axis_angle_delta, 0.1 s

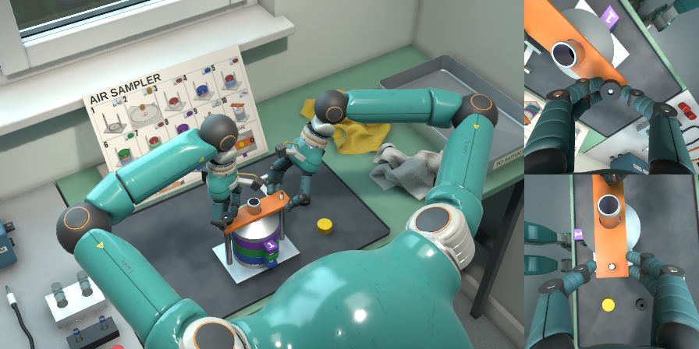R 426 -124 156, 0 51 -86, 100 -1 0, 41, tips 0 -29 145, 12 28 146, -12 29 146. L 426 17 173, 0 -1 -100, -67 74 -1, 23, tips 0 21 146, 12 -19 146, -12 -19 146. Base. Camera -433 431 1222, 62 -36 -70, -52 -85 -1

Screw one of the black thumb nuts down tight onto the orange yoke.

right position: 0.0 0.1 -0.1; rotation: -0.64 0.71 0.29 0.2; gripper: 2.6; thumb: 0.0 0.9 -0.2; index: 0.0 -0.6 -0.1; middle: 0.0 -0.7 -0.2
left position: 0.3 0.2 0.1; rotation: 0.01 -0.01 -1.00 25.9; gripper: 0.8; thumb: 0.0 0.0 0.0; index: 0.0 0.0 -0.1; middle: 0.0 0.1 -0.1
base: 0.0 0.0 0.0
